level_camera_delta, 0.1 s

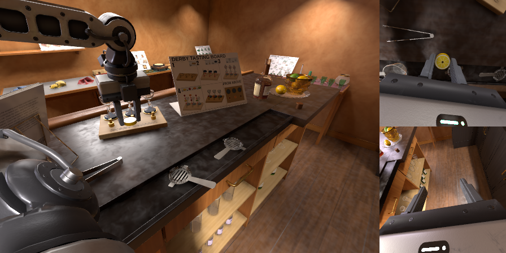R 519 136 65, 55 53 65, 76 0 -64, 76. L -165 211 411, -10 98 15, 84 0 55, 34. Base. Head 48 30. Camera 382, 0 50 87, 100 0 0

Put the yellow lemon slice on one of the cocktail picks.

R499500500500500500500 L500500500500500500499 B531500500 E499500
